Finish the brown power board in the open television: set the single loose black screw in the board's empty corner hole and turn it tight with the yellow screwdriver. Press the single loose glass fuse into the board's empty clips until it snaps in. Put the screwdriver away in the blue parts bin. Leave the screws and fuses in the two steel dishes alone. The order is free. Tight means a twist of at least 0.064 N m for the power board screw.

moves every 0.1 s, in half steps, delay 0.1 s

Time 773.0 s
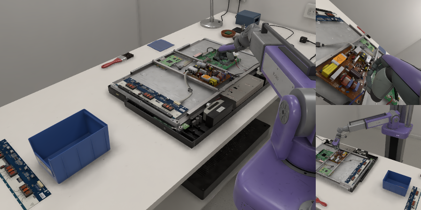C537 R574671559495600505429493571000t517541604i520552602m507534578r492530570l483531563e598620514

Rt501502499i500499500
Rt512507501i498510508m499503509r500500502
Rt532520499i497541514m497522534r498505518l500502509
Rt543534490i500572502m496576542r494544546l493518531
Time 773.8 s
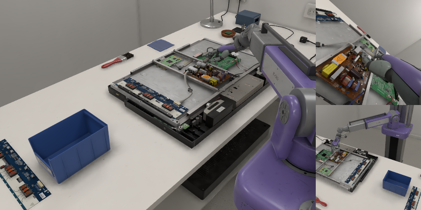C537 R574671559495600504429493571028t564598577i525638595m504644603r483632602l461604595e598620514

Rt495501500i498489511m500497503r500505494l497510493
Rt497484511i492461526m499459523r500483513l499496503
Rt489469514i492431527m500412514r504430520l506468514
Rt476458508i494429515m502401484r507405497l517432503
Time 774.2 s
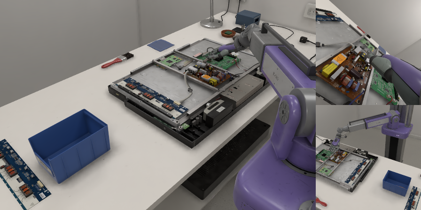C537 R574671559495600504429493571002t554589585i519604618m503609622r483618611l459606594e598620514

Rt468456496i499447501m503430471r508414469l520427481
Rt477471494m502471475l510450472
Rt487483496m501493491l506481479
Rt495497496i501495499m500496492r501496491l506496490
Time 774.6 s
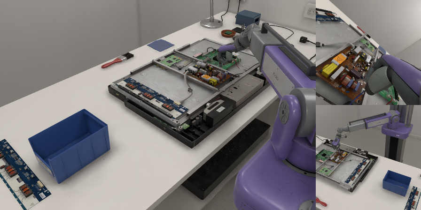C537 R574671559495600504429493571000t524548582i518552620m506540594r491533582l478534576e598620514

Rt497497498i500496499l503498495
Rr500499498
Ri500499500
Rl500500499
hold
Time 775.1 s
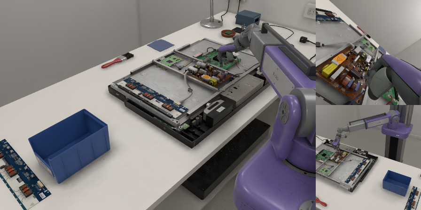C537 R574671559495600504429493571000t522545580i518550619m506537588r491531578l480532571e598620514

hold
R500506502
R499516504
R499528506502500500500
R498534509
R498528509
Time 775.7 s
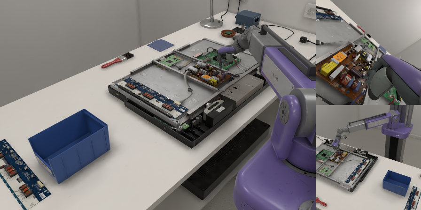C537 R574677560495600505429493571000t522545580i518550619m506537588r491531578l480532571e598625516

R499520506
R500510502
hold
hold
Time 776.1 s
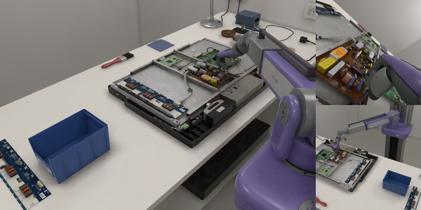C537 R574680561495600505429493571000t522545580i518550619m506537588r491531578l480532571e598627517

hold
R500500498
hold
R500502498
hold
R500502500
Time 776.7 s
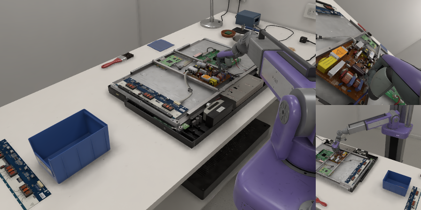C537 R574680561495600505429493571000t522545580i518550619m506537588r491531578l480532571e597628517

R500502500
R500502498
R500502498
hold
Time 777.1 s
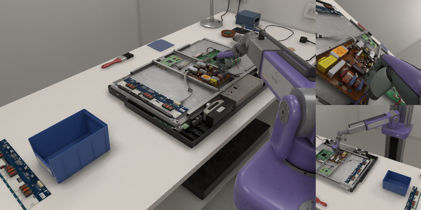C537 R574681561495600505429493571000t522545580i518550619m506537588r491531578l480532571e597628517

hold
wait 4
R502498498
hold
R502500498
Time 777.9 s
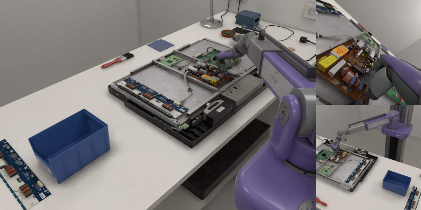C537 R574681561495600505429493571000t522545580i518550619m506537588r491531578l480532571e598629517

R502500498
hold
R502498498
hold
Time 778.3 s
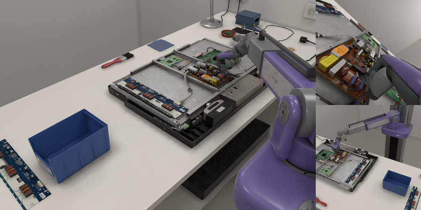C537 R574681561495600505429493571000t522545580i518550619m506537588r491531578l480532571e598629516

hold
hold
hold
hold
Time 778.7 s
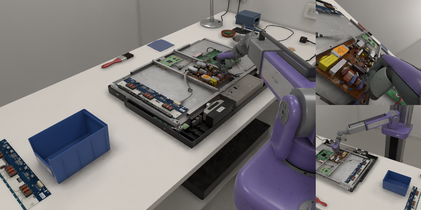C537 R574681561495600505429493571000t522545580i518550619m506537588r491531578l480532571e598629516

hold
R500496500500502502500
R500492500
R500490498
R499488494
R500490490
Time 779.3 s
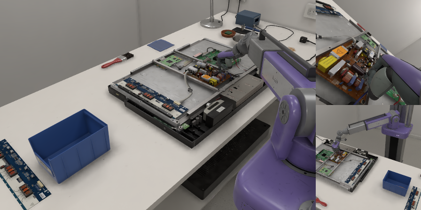C537 R574680561495600505430492571000t522545580i518550619m506537588r491531578l480532571e598628516

R501494487
R501498487
R500500490
R499502496
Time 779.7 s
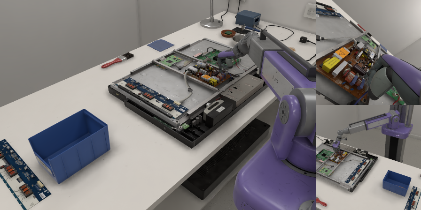C537 R574679558495600505430492571000t522545580i518550619m506537588r491531578l480532571e598627514

hold
hold
R500500498
hold
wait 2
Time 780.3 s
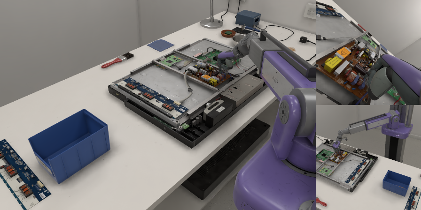C537 R574680558495600505430492571000t522545580i518550619m506537588r491531578l480532571e598628514

hold
hold
R500500498
hold
R500500498500498498500
R500502500
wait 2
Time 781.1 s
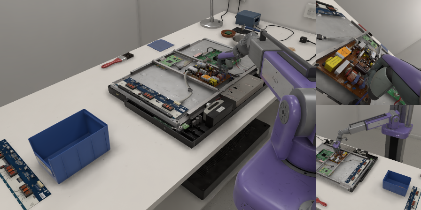C537 R574681558495600505429493571000t522545580i518549619m506537588r491531578l480532571e598628514

R500500498
hold
hold
Ri499500500
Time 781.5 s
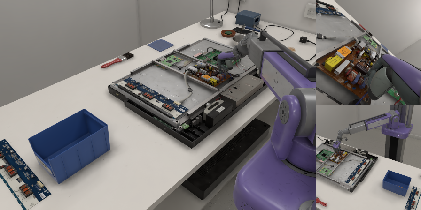C537 R574681558495600505429493571000t522545580i518549619m506537588r491531578l480532571e598628514

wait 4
R500500500
hold
R502500500i499501500
hold
R502500502
hold
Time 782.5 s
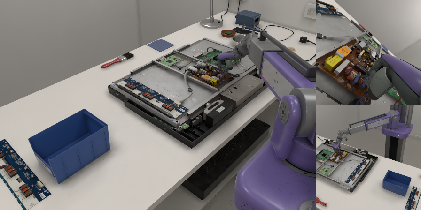C537 R574681558495600505429493570000t522545580i518549619m506537588r491531578l480532571e598628514

hold
hold
Ri499502501
hold
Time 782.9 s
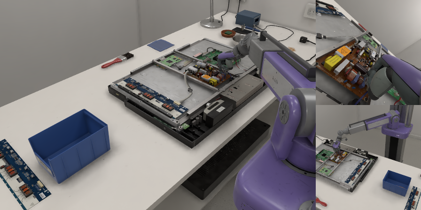C537 R575681558495600505429493571000t522545580i518549619m506537588r491531578l480532571e598628514

hold
hold
hold
hold
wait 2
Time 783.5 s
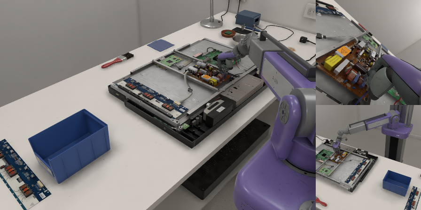C537 R575681558495600505429493571000t522545580i518549619m506537588r491531578l480532571e598628514

Ri499503501
hold
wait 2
R500498500
hold
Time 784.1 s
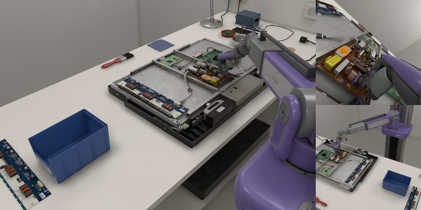C537 R575681558495600505429493571000t522545580i518549619m506537588r491531578l480532571e598628514

R500496498
Ri499503501
R497496497
R497496497
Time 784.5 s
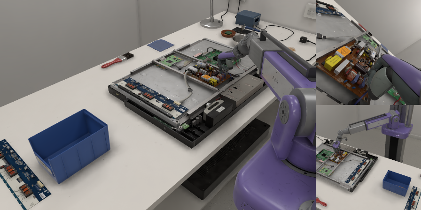C537 R575680558495600505429493571000t522545580i517551620m506537588r491531578l480532571e598628514

R497498495i499500500
Ri500499500
hold
hold
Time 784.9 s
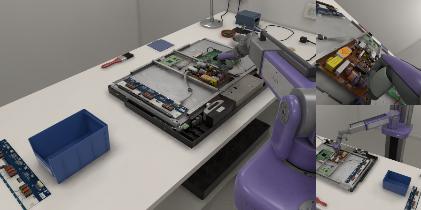C537 R574680558495600505429493571000t522545580i518550619m506537588r491531578l480532571e598628513

hold
hold
Ri500499500
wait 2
R500494500
R500490502
R501484506
R502482508
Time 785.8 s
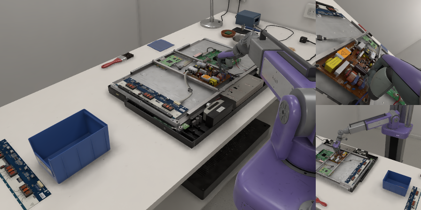C537 R574679558495600505429493570000t522545580i518550619m506537588r491531578l480532571e598626514

R501482512
R501486512
R501488512
R500492508
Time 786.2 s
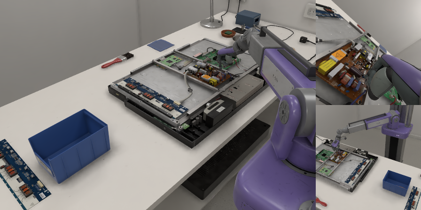C537 R574676561495600505429493571000t522545580i518550619m506537588r491531578l480532571e598624517

R499494504
hold
hold
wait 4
R502488498
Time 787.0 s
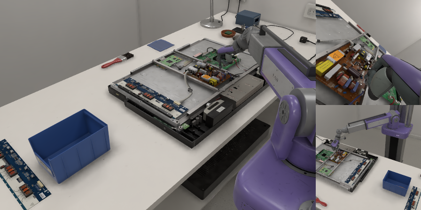C537 R574675562495600505429493571000t522545580i518550619m506537588r491531578l480532571e598623517

R502476498
R500466498
R500464500
R500470500
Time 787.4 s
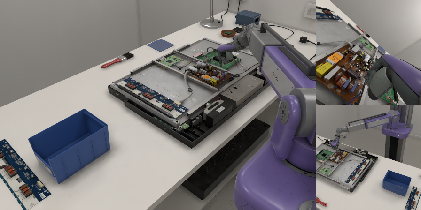C537 R574670562495600505429493571000t522545580i518550619m506537588r491531578l480532571e598618517

R500478498
R500488498
hold
hold
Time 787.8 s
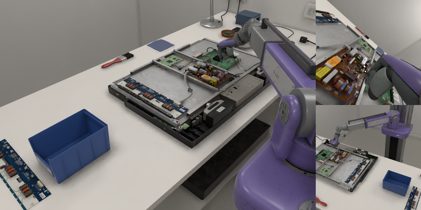C537 R574667562495600505429493571000t522545580i518550619m506537588r491531578l480532571e598616517

Ri500501500
Rt499500504i499508502
Rt497490526i498524504
Rt495466541i498542502l501500500
Rt494448536i499542498
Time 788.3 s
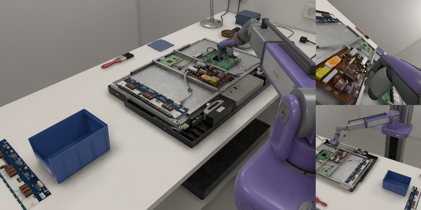C537 R574667562495600505429493571001t519538603i516572623m506537587r491531578l480532571e598616517

Rl502500500
Ri500515497l501500500
Rt499488500i500507498
hold
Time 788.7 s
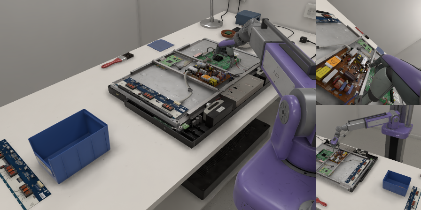C537 R574667562495600505429493571061t515493622i516601619m506537587r491531578l481532571e598616517

R496498499t500501500i500498501
R478496494t501507500i500493502
R452496488t501511500i500490503
R423496482500500498500t500510499i499490502
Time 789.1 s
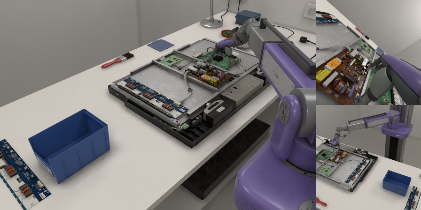C537 R569666561495600505429493571055t515497622i516597621m506537587r491531578l481532571e594616516

R401494478499500496500t500510500i500491502
R391494476t500510500i500490502
R390494474500500498500t500510500i500492501
R393494476502500498500t500508500i500491501
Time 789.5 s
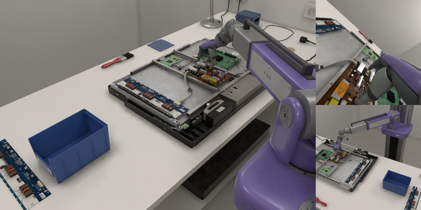C537 R548666556498600504429495571037t515509622i516585623m506537587r491531578l481532571e574615512

R390494474501500496500t500506500i500495500
R390494472t500505500i500495500
R391492470500498498500t500504500i500499500
R396492463500498498500t500499500
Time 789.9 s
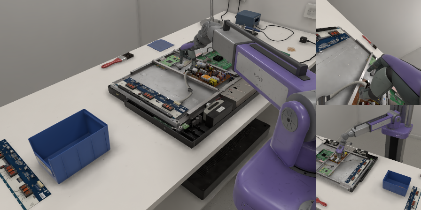C537 R521664550501600505429497570026t515517622i516579623m506537587r491531578l481532571e553613507

R397494457500500498500t499500500i500499500
R400496452500500498500t500497500i500502500
R401494449500500498500t501511498i501489500m500499498r500500498l501500499
R402494445500500498500t500501500i499502500m501500500r500500499l501500500
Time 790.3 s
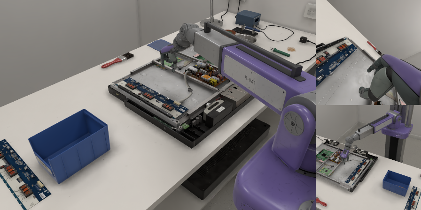C537 R502664541503600504429499570026t515516622i516578623m506536587r491531578l481532570e534612499

R404494445499500496500t500501500i499501500
R404494443i499501499m500500501
R404494445500498498500t500499500i500499500
R408494442500498498500i500499500
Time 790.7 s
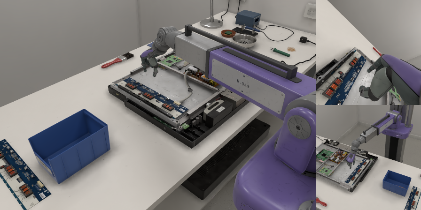C537 R481663529506600504429501570024t515518622i515576623m506536587r491531578l482532570e515611489

R411494437500500498500
R414494432500500498500i500501500
R415494428500500498500
R420494423500500498500
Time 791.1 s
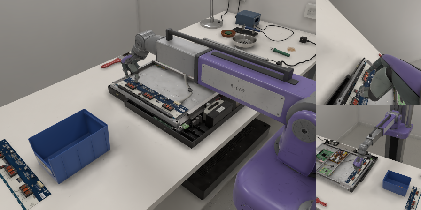C537 R462662515508600504429503570024t515518622i515577623m506536587r491531578l482532570e498610477

R426494420499498496500
R426494420
R425494418498500498500
R427494417498500498500
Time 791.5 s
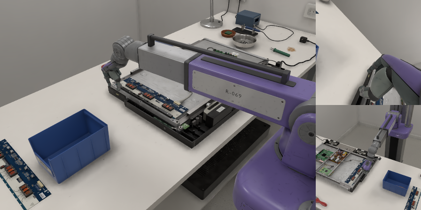C537 R444661495510599503429505570024t515518622i515577623m506536587r491531578l482532570e483609463

R429494417500500498500
R431494415499500496500
R434494412
R442494408500498498500
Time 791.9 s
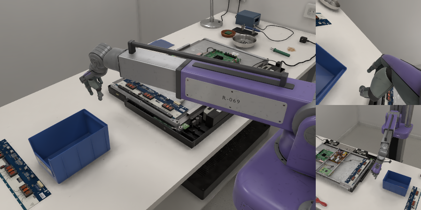C537 R429660477513599503429507570024t515518622i515577623m506536587r491531578l482532570e469607448

R445494403500498498500
R449494403497500497500
R453494402
R455494403500500498500
